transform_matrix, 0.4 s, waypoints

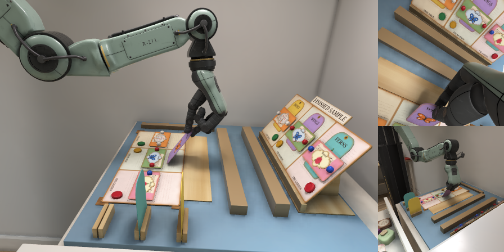R 651 -88 114, -47 17 -86, 74 -46 -49, 0, tips 20 47 149, 23 63 151, 8 52 83, -13 49 73. Camera 440 -684 378, 30 88 -37, 95 -31 4
matrix: 0.484 0.736 -0.473 0.651 0.870 -0.463 0.171 -0.088 -0.093 -0.494 -0.864 0.114; gripper: 0.000; thumb: 0.020 0.047 0.149; index: 0.023 0.063 0.151; middle: 0.008 0.052 0.083; ring: -0.013 0.049 0.073

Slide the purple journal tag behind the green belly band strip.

matrix: 0.484 0.736 -0.473 0.651 0.870 -0.463 0.171 -0.088 -0.093 -0.494 -0.864 0.111; thumb: 0.021 0.051 0.148; index: 0.023 0.059 0.149; middle: 0.008 0.052 0.082
